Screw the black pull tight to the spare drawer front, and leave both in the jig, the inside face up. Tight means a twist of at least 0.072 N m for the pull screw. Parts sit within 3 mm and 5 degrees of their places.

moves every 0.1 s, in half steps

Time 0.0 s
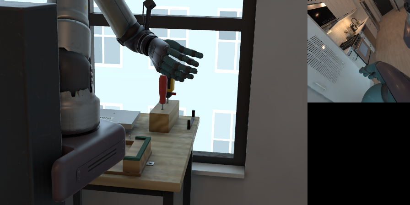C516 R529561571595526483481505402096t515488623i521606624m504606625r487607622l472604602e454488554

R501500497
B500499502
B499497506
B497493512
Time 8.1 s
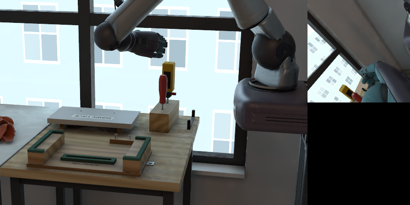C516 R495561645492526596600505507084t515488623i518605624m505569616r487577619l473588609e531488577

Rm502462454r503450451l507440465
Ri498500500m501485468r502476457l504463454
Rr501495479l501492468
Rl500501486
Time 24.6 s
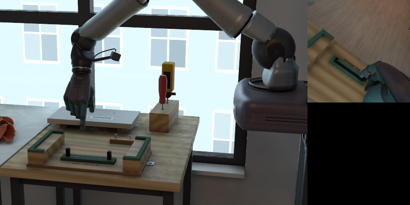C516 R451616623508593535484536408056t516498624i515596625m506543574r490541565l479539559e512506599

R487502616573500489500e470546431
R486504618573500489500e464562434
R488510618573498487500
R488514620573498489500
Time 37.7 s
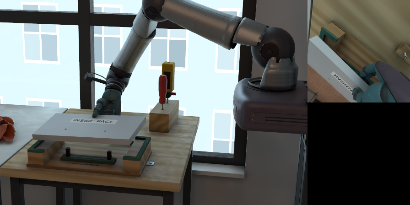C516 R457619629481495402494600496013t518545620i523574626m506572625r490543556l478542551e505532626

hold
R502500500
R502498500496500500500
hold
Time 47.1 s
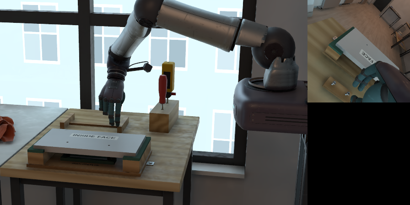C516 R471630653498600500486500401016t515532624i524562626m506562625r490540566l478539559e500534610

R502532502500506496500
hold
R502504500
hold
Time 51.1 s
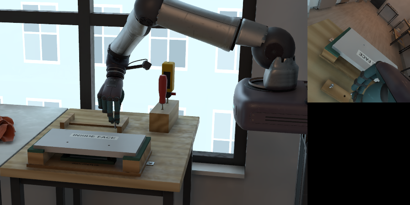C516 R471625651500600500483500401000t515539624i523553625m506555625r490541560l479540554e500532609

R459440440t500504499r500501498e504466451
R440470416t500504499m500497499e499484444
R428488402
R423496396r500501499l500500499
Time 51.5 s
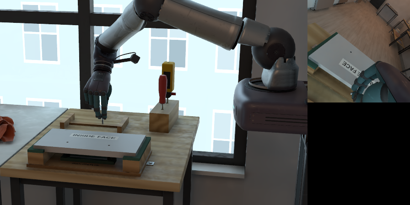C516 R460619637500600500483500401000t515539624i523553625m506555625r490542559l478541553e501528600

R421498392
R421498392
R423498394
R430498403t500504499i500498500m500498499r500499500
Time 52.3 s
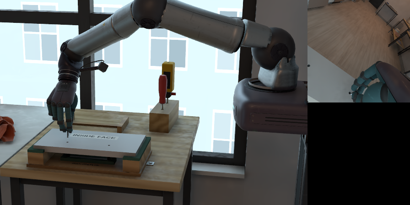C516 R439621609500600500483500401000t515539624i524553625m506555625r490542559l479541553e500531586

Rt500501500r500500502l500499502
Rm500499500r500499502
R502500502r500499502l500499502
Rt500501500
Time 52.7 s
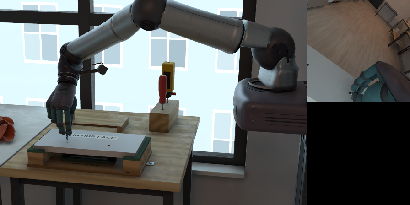C516 R438622609500600500483500401001t515538624i524553626m506555625r490541562l478539556e500532586

Ri500500499r500500502
Rl501500501
hold
R502498504t501501500m500500499r500500501l501500501
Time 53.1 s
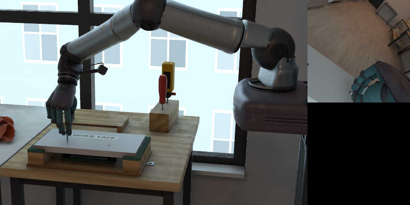C516 R439622609500600500483500401002t515538624i524554625m506555625r490541563l479539557e500532586

Rl500500501
Rt500500499l500500501
Rr500500501
Rt500502499i499499500m500499500
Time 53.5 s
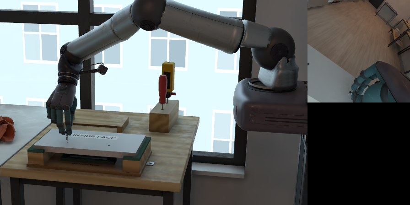C516 R439622609500600500483500401002t515537624i524554625m506555624r490541564l479539558e500532586

Rt500504499i499498500m500498500r500500499l500500499
Rt500505499r499500497l500501498
R506498499t500505499i499497499m500498499
R508498497m500498499r500500497l500501498
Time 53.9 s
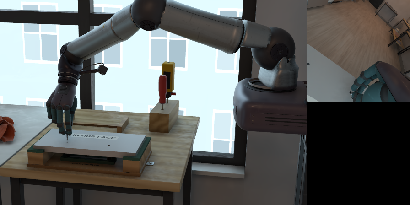C516 R439622609500600500483500401000t515539624i523553625m506555625r490541562l478540556e500532586

R508500497t500503499i500498499r500501498
R504502498t500503499
R502504498t500502500i500499500m500499500
R500504498r500500501
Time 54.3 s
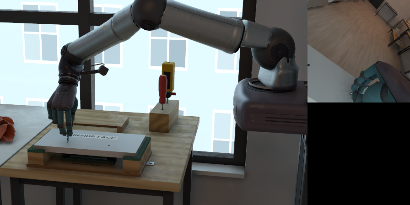C516 R439623608500600500483500401001t515539624i524554625m506555625r490541560l478541555e500532585

R500504498t500502500l501499501
R500504500t500501499r500499502
R502504500l501499501
R502504502m500499500r500500502l500500501
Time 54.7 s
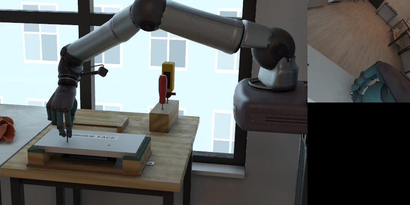C516 R439624608500600500483500401001t515538624i524553625m506555625r490540562l479539556e500532585

R502504502t500501500i500500499l500500501
Rl500500501
Rt500501500r500500501l500500501
Ri500500501
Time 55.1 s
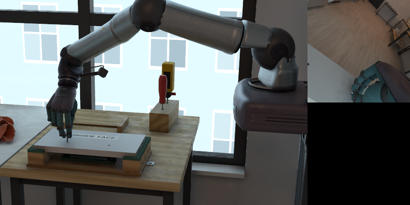C516 R439624608500600500483500401002t515537624i524554625m506555626r490541564l478540557e499533586

hold
hold
R502494502
R502490502m500500499
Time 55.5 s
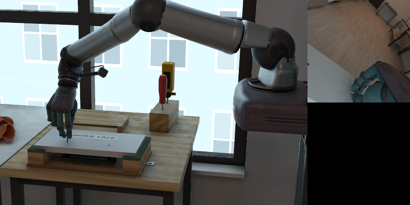C516 R439624608500600500483500401002t515537624i524554626m506555626r490541564l478540558e499533586

hold
R502492500r500500501l501500501
R502496500
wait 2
R504500502
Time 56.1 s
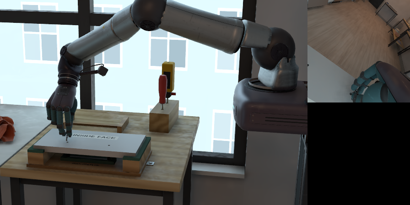C516 R439623608500600500483500401002t515538624i524554626m506555625r490541565l479540558e500532585

R506502503
Rm500500501
R504502502
hold
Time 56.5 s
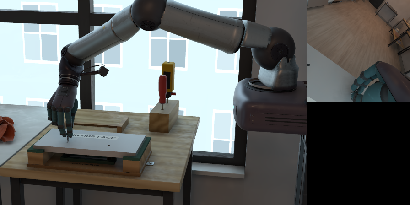C516 R439624608500600500483500401002t515538624i524554626m506556626r490541565l479540558e500532585

hold
hold
R502498502m500499499
R500496502
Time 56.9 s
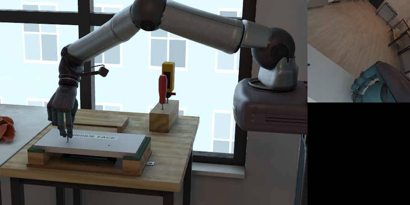C516 R439624608500600500483500401002t515538624i524554626m506555625r490541565l479540558e500532585

hold
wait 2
R502500502
R502502502
hold
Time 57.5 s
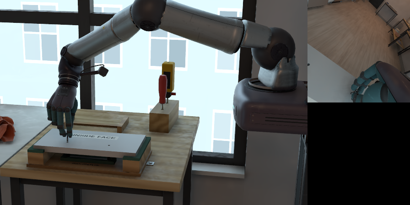C516 R439624608500600500483500401002t515538624i524554626m506555625r490541565l479540558e500532586

R502504502
hold
R502504502
hold
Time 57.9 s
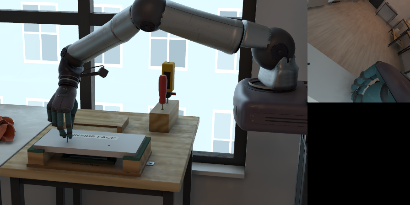C516 R439624608500600500483500401002t515538624i524554626m506555625r490541565l479540558e499533586

hold
hold
R500500500500500498500
R500500500502500496500
R498504500501500494500
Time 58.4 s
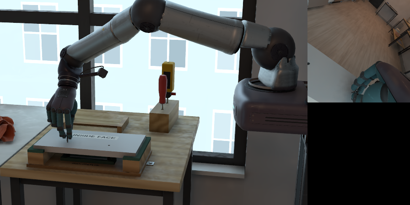C516 R439625608501600500483500401002t515538624i524554626m506555625r490541565l479540558e499533586

R500504500501500494500
R500506500
R502504500
hold
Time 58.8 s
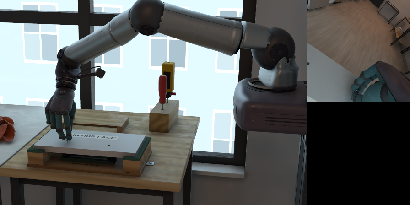C516 R439626608504600501483502401002t515538624i524554626m506555625r490541565l479540558e499535586

hold
R502500502
hold
hold
Rt500501500
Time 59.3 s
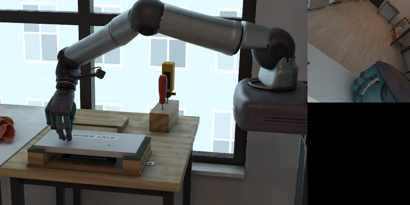C516 R439626608504600501483502401002t515538624i524554626m506555625r490541565l479540558e499535586

Rt500501500i500499500
Rt500498500i500502500m500502500
Rt500495500i500505500m500505500
Rt500493500i501512500m500507500
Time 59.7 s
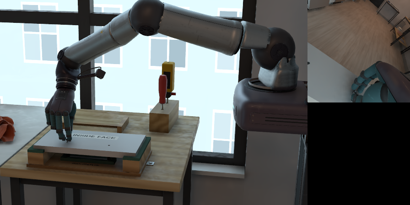C516 R439626608504600501483502401008t515534624i524557626m506558625r490541565l479540558e499535586

Rt500496500i500508500r500500501l500500501
Ri499503499
hold
Ri500499500r500499501
hold
R504488502
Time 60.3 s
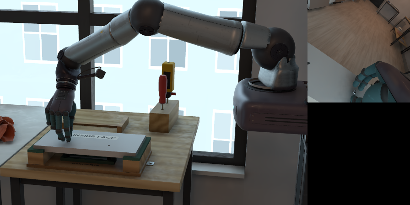C516 R439626608504600501483502401016t515532624i524562626m506563625r490540566l479539559e499535586

R507468505
R525460523
R552468550
R579486575498500502500
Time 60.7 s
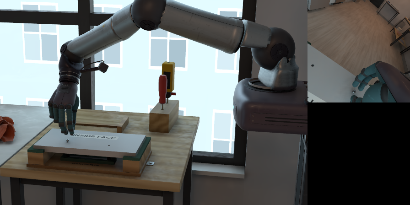C516 R442621612504600501483502401016t515532624i524562626m506563625r490540566l479540559e500531586

R593494590
R597498593
R599498593500500502500
R599498591
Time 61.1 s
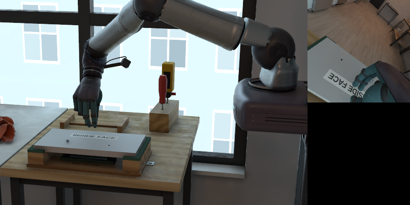C516 R458621627502600500483500401016t515532624i524562626m506563625r490540566l479540559e501526592

R599498593500500502500e501494542
R597500591
R595502590500500502500
R581508577
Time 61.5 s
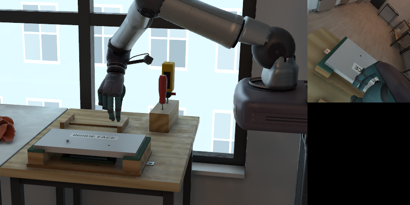C516 R475621643501600500483500401016t515532624i524562626m506563625r490540566l479540559e502525600

R563516557
R540530536
R522546518
R509554509500500500500
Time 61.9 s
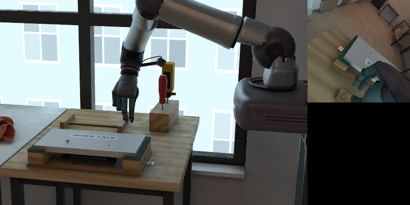C516 R483625651500600500483500401016t515532624i524562626m506563625r490540566l479540559e501528606

R504556502
R502544502
R502526500
hold
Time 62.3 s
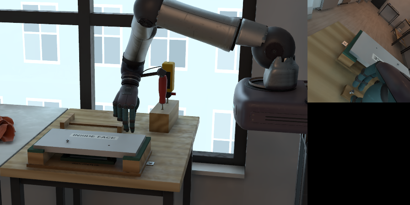C516 R483634651500600500483500401016t515532624i524562626m506563625r490540566l479540559e500533608

hold
hold
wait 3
R500500498
hold
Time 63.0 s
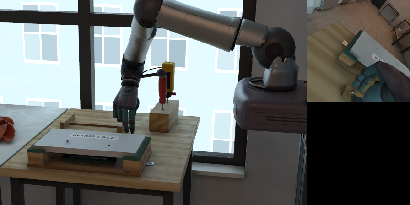C516 R483634651500600500483500401016t515532624i524562626m506563625r490540566l479540559e500533608

hold
R502498500
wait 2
R502508498
R502518498
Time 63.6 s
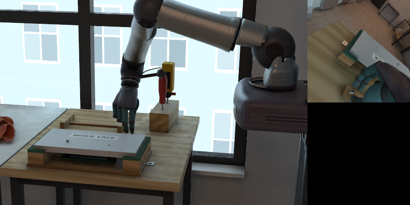C516 R483635651500600500483500401016t515532624i524562626m506563625r490540566l479540559e500533608

R502526498
R502524500
R502514500
hold
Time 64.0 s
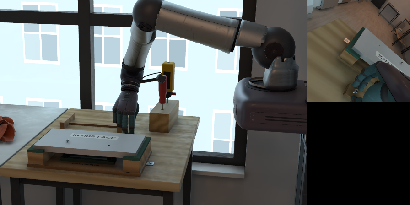C516 R483638651500600500483500401016t515532624i524562626m506563625r490540566l479540559e499536609

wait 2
R502500500498500500500t500505500i500494500m500495500
R500500498
Rt500505500i500494500m500495500
Rt500502499i499498499m500499499
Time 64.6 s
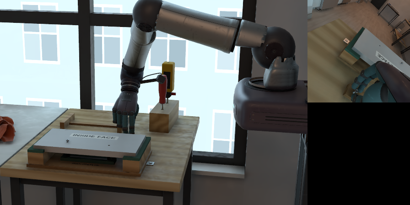C516 R483639650500600499483499401006t515536625i524557626m506558625r490540566l479540559e499536609

R502500500t501507498i499496499m500497499r500501498l500500498
Rt500502500i500498500m500499500r500500499l500499500
Rt500505498i500496499m500497499r500500498l500500499
Rr500500497l501500497
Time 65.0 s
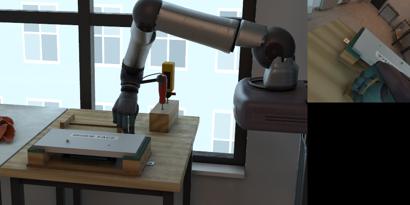C516 R483639650500600499483499401002t515539624i524554625m506556625r490540565l479539559e499536609

Rt500506498i499497499m500497499l501501497
Rm500497499r500500497
Rt500504499r500500497l500500498
Ri499497499l500500498
